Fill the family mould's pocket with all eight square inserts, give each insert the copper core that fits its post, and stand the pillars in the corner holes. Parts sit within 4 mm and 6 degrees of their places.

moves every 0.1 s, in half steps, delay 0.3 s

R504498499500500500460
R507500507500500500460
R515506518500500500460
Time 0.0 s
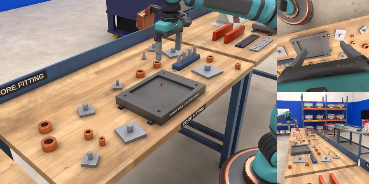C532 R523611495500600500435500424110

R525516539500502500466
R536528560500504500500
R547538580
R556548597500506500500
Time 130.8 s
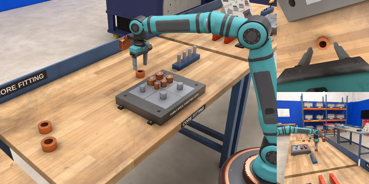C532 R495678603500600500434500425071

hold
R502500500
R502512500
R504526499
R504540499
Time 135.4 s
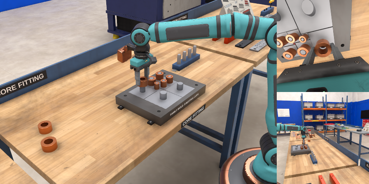C532 R498668544500600500434500425050

R504508499
R502508500
R502510500
R502510500
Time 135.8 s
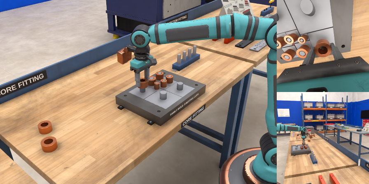C532 R498670544500600500434500425050

R502510502
R502508502
R502508502
R504508499
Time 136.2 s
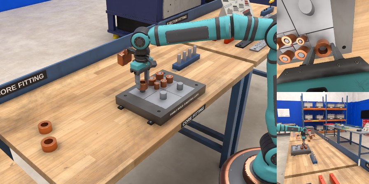C532 R498672544500600500434500425050

R504508499
R504508499
R502508500
R502510500
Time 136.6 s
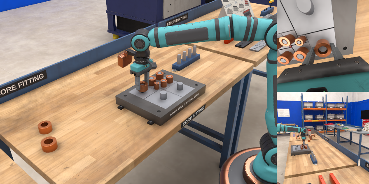C532 R498674544500600500434500425050

R502508500
hold
hold
R502502500500500500510
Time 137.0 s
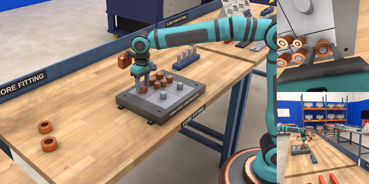C532 R498676544500600500434500425050

R502500500
R502496500
R502484500
R502464500
R495438497500500502500
R485422490503500504500
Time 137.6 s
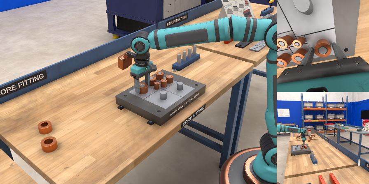C532 R498676544500600500434500425060

R450430471505500505500
R415452451507500509514
R388482434510500511500
R377498430510500511500
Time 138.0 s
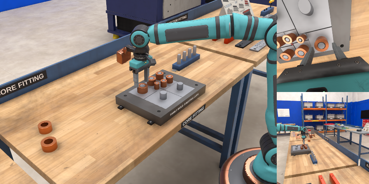C532 R495666542498600501434500425060

R375508426510500513500
R373512426510500513500
R373514424510500513500
R373514426510500513500
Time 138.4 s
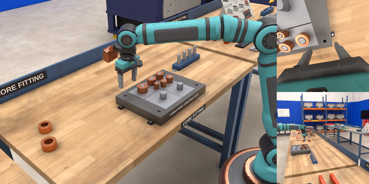C532 R476664532493600507434501425074

R373514426510500513500
R373514426510500513500
R373514426510500513500
R373514426510500515500
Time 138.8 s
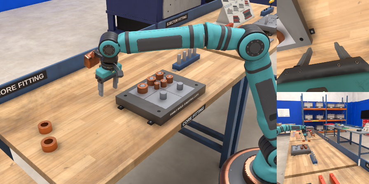C532 R454667520487598513434501425074

R375514426510500515500
R375514426510500515500
R375514426510500513500
R373514426510500513500
